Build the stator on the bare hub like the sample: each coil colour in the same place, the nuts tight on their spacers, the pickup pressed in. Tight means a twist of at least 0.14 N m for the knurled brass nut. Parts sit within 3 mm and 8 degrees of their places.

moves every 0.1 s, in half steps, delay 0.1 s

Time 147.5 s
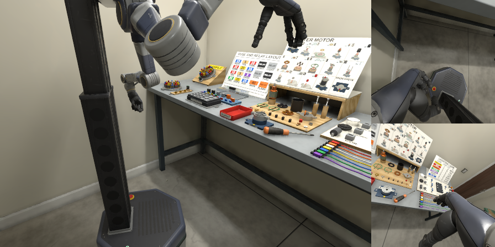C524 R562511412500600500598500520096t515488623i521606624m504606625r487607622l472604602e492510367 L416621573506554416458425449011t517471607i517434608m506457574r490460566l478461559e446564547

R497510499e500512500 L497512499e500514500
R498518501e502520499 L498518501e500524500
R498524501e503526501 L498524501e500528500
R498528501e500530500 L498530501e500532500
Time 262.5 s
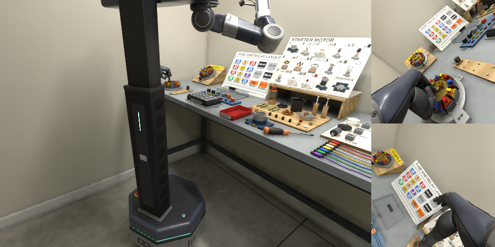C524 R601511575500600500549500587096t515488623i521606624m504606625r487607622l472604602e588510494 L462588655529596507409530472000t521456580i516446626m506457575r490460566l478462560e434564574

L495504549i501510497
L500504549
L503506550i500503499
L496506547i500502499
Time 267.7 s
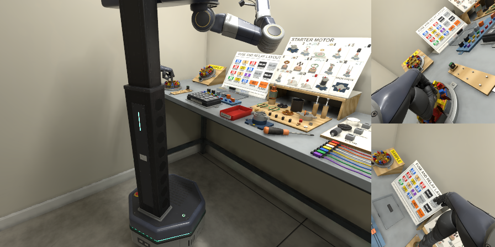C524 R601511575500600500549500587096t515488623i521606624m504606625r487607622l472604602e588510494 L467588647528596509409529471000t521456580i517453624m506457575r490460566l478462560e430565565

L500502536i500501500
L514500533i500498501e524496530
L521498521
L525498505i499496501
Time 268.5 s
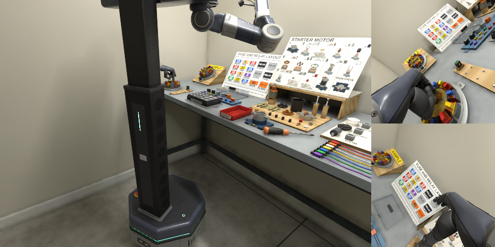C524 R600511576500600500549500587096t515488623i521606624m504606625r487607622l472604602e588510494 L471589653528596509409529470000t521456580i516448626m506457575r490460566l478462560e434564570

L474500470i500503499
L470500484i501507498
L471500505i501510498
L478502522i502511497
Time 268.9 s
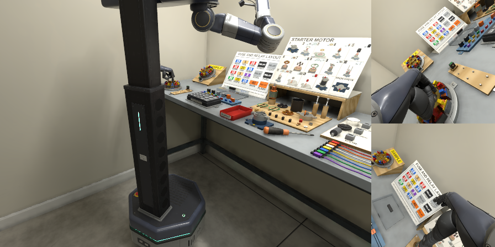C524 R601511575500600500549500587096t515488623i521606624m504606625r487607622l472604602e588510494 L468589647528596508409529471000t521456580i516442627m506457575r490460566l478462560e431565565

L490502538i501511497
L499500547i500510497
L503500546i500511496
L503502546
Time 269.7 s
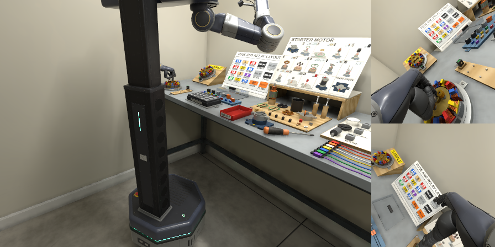C524 R600511578500600499549500587096t515488623i521606624m504606625r487607622l472604602e588510495 L470589656528596508409529470000t521456580i518457623m506457575r490460566l478462560e435564573

L499496489
L503496483
L504498478i500499500
L497498468i500499500
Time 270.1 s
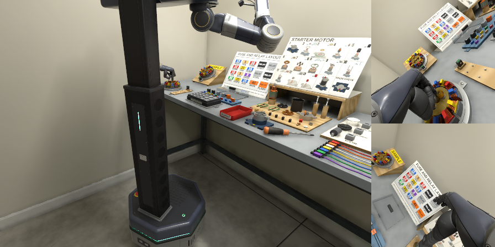C524 R600511576500600500549500587096t515488623i521606624m504606625r487607622l472604602e588510494 L470589655528596510409529470000t521456580i517454624m506457575r490460566l478462560e434564572

L485498461i500502499
L474498466i500503499
L468500480i501509498
L470500504i501511497
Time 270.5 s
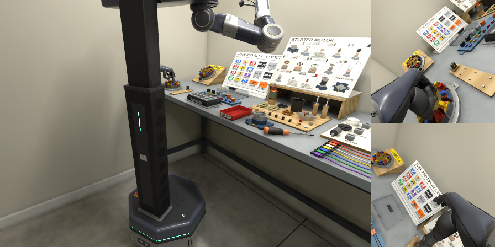C524 R601511576500600500549500587096t515488623i521606624m504606625r487607622l472604602e588510494 L469588649528596508409529471000t521456580i516442627m506457575r490460566l478462560e431565566

L479500524
L493502539i501510497
L512502537i500502499
L521498523i500499501
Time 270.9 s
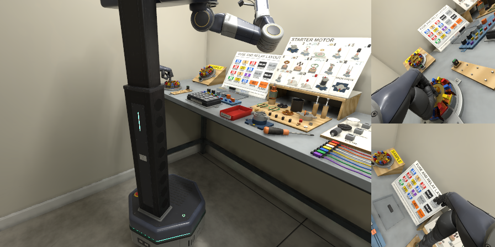C524 R600510576500600500549500587096t515488623i521606624m504606625r487607622l472604602e588510494 L466589653528596508409529470000t521456580i518457623m506457575r490460566l478462560e433564570

L524498508i499495502
L517498489
L506498477
L492500470
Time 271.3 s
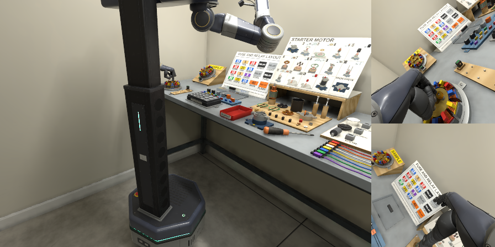C524 R600511576500600500549500587096t515488623i521606624m504606625r487607622l472604602e588510494 L471588654528596509409529470000t521456580i517451625m506457575r490460566l478462560e434564572

L482500464
L474500470i501505499
L467500483i501507498
L469500504i501508498
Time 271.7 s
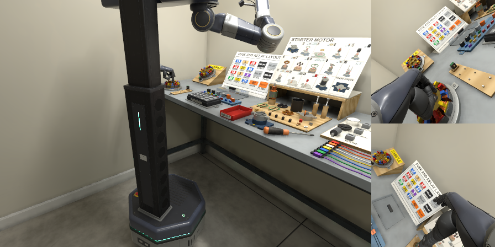C524 R601511576500600500549500587096t515488623i521606624m504606625r487607622l472604602e588510494 L469588648528596508409529471000t521456580i516443627m506457575r490460566l478462560e431565566

L479500526i501508497
L497502535i501506498
L512502534i500501500
L522498522i500499500
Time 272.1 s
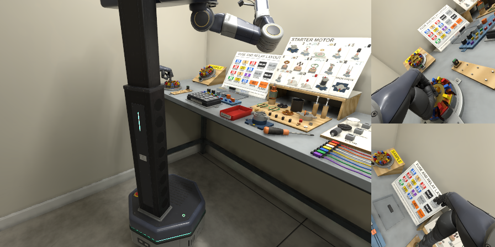C524 R600510576500600500549500587096t515488623i521606624m504606625r487607622l472604602e588510494 L466589652528596508409529470000t521456580i518456623m506457575r490460566l478462560e433564570

L523498506i499496501
L515500490
L506498477
L495500467i499497501
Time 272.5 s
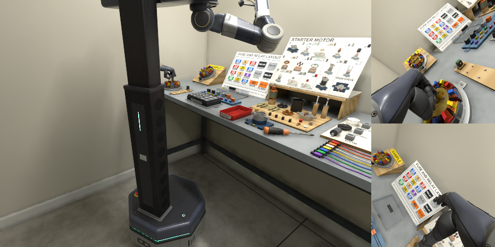C524 R600511576500600500549500587096t515488623i521606624m504606625r487607622l472604602e588510494 L471589654528596509409529470000t521456580i517454624m506457575r490460566l478462560e434564572

L482502460i499497501
L472502467i500502500
L466500481i501504499
L470500504i501509498
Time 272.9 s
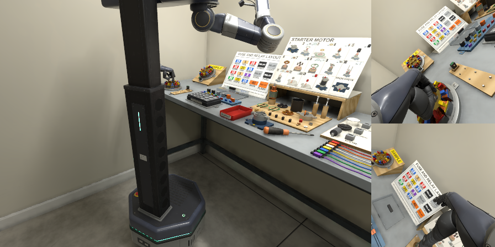C524 R601511576500600500549500587096t515488623i521606624m504606625r487607622l472604602e588510494 L469589648528596508409529471000t521456580i515441627m506457575r490460566l478462560e431565566

L479502524i501510497
L490502538i500510497
L500502549i500510497
L505502551i500508497
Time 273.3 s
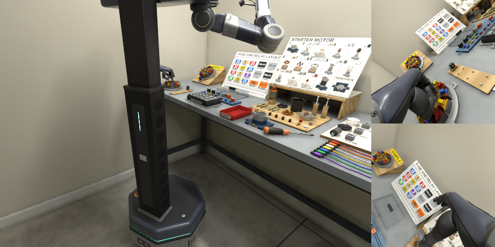C524 R601510574500600500549500587096t515488623i521606624m504606625r487607622l472604602e588510494 L469588648529596506408529473000t521456580i518450625m506457575r490460566l478462560e433565569

L504504547i500507497
L497502535
L491502513i499501500
L486502480i500504499
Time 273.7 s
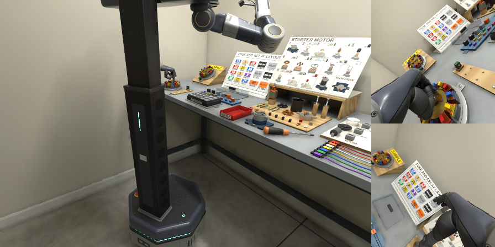C524 R600511575500600500549500587096t515488623i521606624m504606625r487607622l472604602e588510494 L471588653528596508409529471000t521456580i517452624m506457575r490460566l478462560e434564571

L479498462i500505498
L474498462i501509497
L469502473i502514496
L466502499i502516495
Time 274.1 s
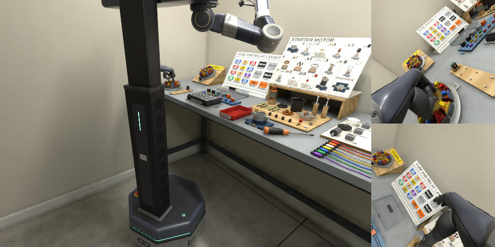C524 R601511576500600500549500587096t515488623i521606624m504606625r487607622l472604602e588510494 L469589648528596508409529471000t521456580i516445627m506457575r490460566l478462560e431565566

L474502524i502513495
L497502535i500501499
L514500533i499498501
L523498520i499496502
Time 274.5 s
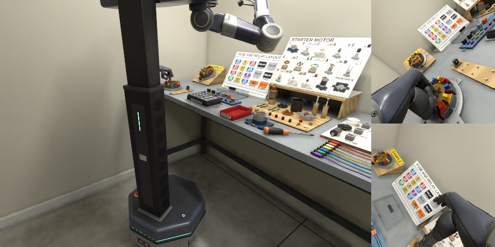C524 R600510577500600500549500587096t515488623i521606624m504606625r487607622l472604602e588510494 L466589653528596508409529470000t521456580i518458622m506457575r490460566l478462560e433564570

L522498509i499497501
L513498500i499496501
hold
hold
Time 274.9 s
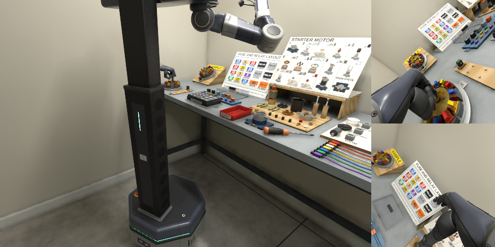C524 R600511576500600500549500587096t515488623i521606624m504606625r487607622l472604602e588510494 L471589655528596508409529470000t521456580i518454624m506457575r490460566l478462560e435564573

Li499497501
L497500499i499496501
hold
Li500498501
hold
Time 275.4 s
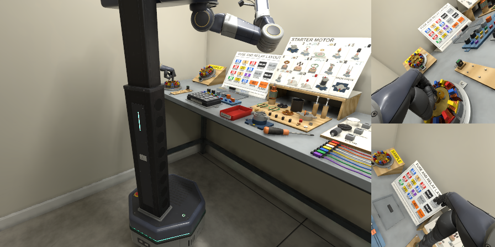C524 R600511576500600500549500587096t515488623i521606624m504606625r487607622l472604602e588510494 L470589655528596508409529470000t521456580i517453624m506457575r490460566l478462560e435564572

Li500499500
L499498498
hold
hold
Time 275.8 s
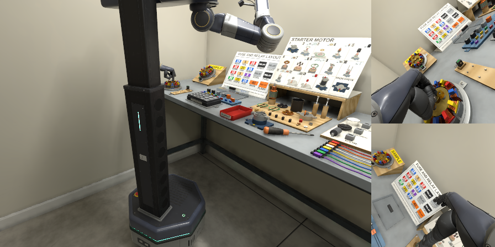C524 R600511576500600500549500587096t515488623i521606624m504606625r487607622l472604602e588510494 L470589655528596509409529470000t521456580i517452624m506457575r490460566l478462560e435564572

L501500488
L502500477
L493500468i499497501
L482500464i499498501
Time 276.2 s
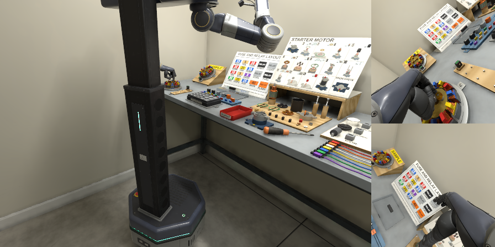C524 R600511576500600500549500587096t515488623i521606624m504606625r487607622l472604602e588510494 L471589654528596509409529470000t521456580i517451625m506457575r490460566l478462560e433564570

L475500472
L470500486i501507498
L473500504
L480500523i502510497
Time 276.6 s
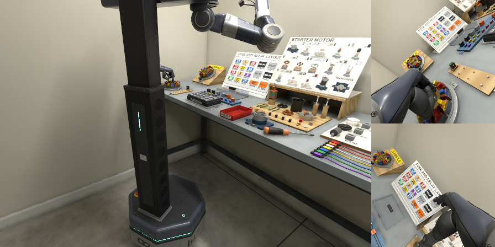C524 R601511576500600500549500587096t515488623i521606624m504606625r487607622l472604602e588510494 L468589647528596508409529471000t521456580i515441627m506457575r490460566l478462560e430565565

L492500538i501510497
L502502548i500509497e529494535
L509502549i499504499
L521504525i500500501
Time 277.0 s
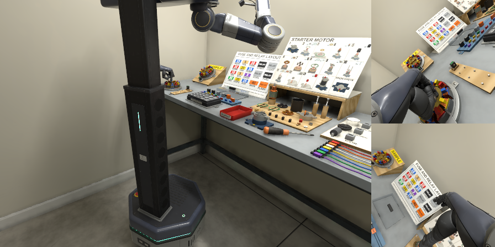C524 R600510575500600500549500587096t515488623i521606624m504606625r487607622l472604602e588510494 L467588651528596509409529471000t521456580i519459621m506457575r490460566l478462560e434564570

L520504499i499496502
L514498475i499498501
L501496462i499497501
L492498453i499496501
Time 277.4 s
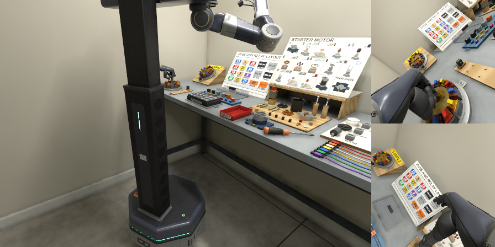C524 R600511577500600500549500587096t515488623i521606624m504606625r487607622l472604602e588510494 L470589655527596510409529469000t521456580i518458622m506457575r490460566l478462560e434564571

L480502456i500504498
L467502474
L469500504i501509497
L483502524
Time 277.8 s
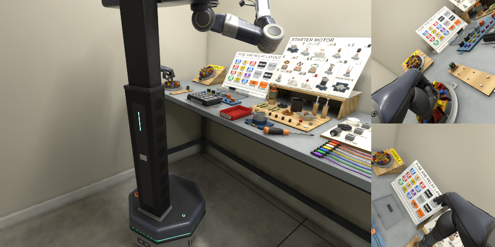C524 R601511575500600500549500587096t515488623i521606624m504606625r487607622l472604602e588510494 L468588647528596509409529471000t521456580i517454624m506457575r490460566l478462560e431565565

L501504533
L516500532i499496502
L524498521
L526498507
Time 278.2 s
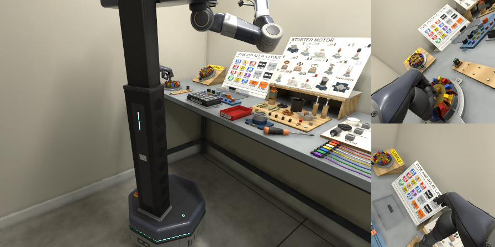C524 R600511577500600500549500587096t515488623i521606624m504606625r487607622l472604602e588510494 L466589653528596508409529470000t521457580i518457623m506457575r490460566l478462560e435564571

L519498488i500497501
L506498477i500497501
L493500468
L480500465
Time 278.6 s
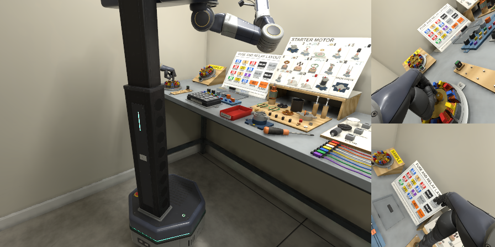C524 R600511576500600500549500587096t515488623i521606624m504606625r487607622l472604602e588510494 L471589653528596509409529470000t521456580i517451625m506457575r490460566l478462560e434564570

L472500471i500503499
L468500485i500504499
L471500505i500505498
L480500523i500506498
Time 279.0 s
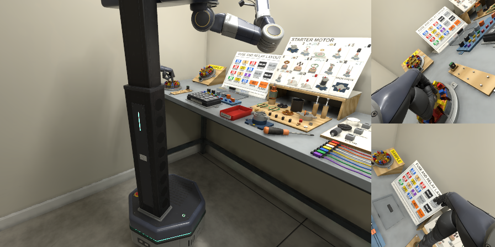C524 R601511576500600500549500587096t515488623i521606624m504606625r487607622l472604602e588510494 L468589647528596508409529471000t521456580i517447626m506457575r490460566l478462560e431565565

L492502538i500509497
L502502548i500509497
L506502548i499503499
L505502547
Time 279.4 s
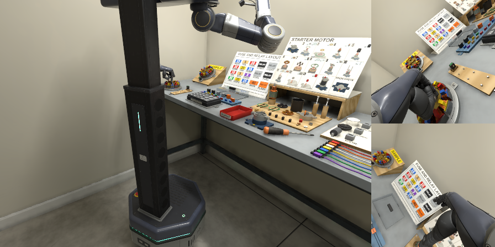C524 R601510574500600500549500587096t515488623i521606624m504606625r487607622l472604602e588510494 L469588649529596505408529473000t521456580i519458622m506457575r490460566l478462560e434564570

L501502533i498495503
L495502521i498493503
L487502504i498491504
L479502493i497487506
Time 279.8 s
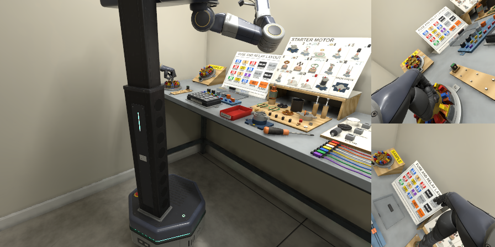C524 R600510575500600500549500587096t515488623i521606624m504606625r487607622l472604602e588509495 L471589649528596507409529471000t521457581i520465619m506457575r490460566l478462560e434564569

L471502492i496486506
L470502495i497487504
L475500508
L483498524i498495501
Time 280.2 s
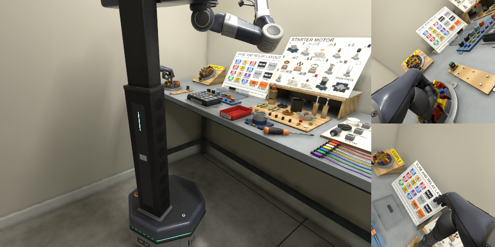C524 R600511577500600500549500587096t515488623i521606624m504606625r487607622l472604602e588510495 L468589648528596508409529471000t521456580i517453624m506457575r490460566l478462560e431565565

L500500531i498494502
L513500531
L523498524i498491502
L527498513i498492503
